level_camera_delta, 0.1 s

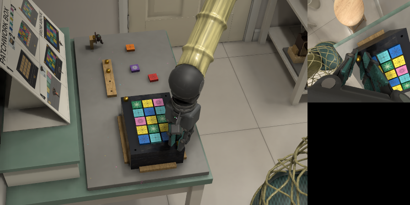R 108 997 777, 0 100 0, -82 0 57, 18. Camera 1916, 3 74 68, 100 -3 0

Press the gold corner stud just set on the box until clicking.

R500495500500500500499
